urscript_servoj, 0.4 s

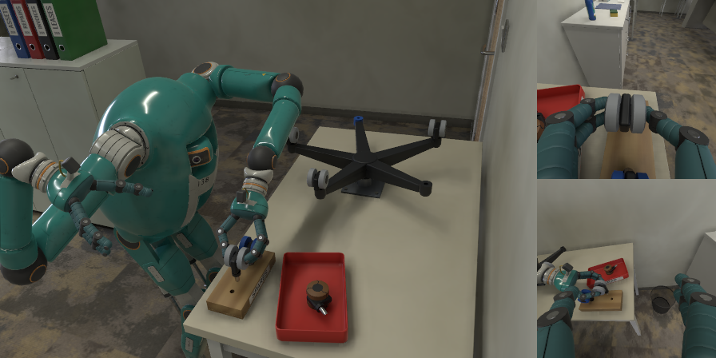R joints -8 56 98 131 -77 99 -76, 255 -497 311, 86 9 -50, 2 -99 -13, 126, tips 0 -75 146, 12 74 147, -12 74 147. L joints 118 12 -88 80 -82 22 -90, 395 -346 119, -1 -81 -59, -100 1 0, 40, tips 0 27 144, 12 -30 146, -12 -30 146. Torso joints 436. Base. Camera 784 -1029 796, -34 78 -53, 94 34 -9
servoj([-0.1414, 0.9846, 1.7190, 2.2809, -1.3364, 1.7274, -1.3246]) # right
rq_move(0) # right
set_thumb([0.000, -0.075, 0.146]) # right
set_index([0.012, 0.074, 0.147]) # right
set_middle([-0.012, 0.074, 0.147]) # right
servoj([2.0524, 0.2084, -1.5433, 1.3917, -1.4269, 0.3871, -1.5637]) # left
rq_move(175) # left
set_thumb([0.000, 0.027, 0.144]) # left
set_index([0.012, -0.030, 0.146]) # left
set_middle([-0.012, -0.030, 0.146]) # left
set_torso([0.436])
set_base([0.000, 0.000, 0.0000])

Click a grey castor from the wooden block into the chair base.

servoj([2.1058, 0.3982, -1.5824, 1.4729, -1.4166, 0.3929, -1.4832]) # left
rq_move(204) # left
set_thumb([0.000, -0.015, 0.120]) # left
set_index([0.012, 0.009, 0.131]) # left
set_middle([-0.012, 0.008, 0.130]) # left
set_base([0.000, 0.000, 0.0002])
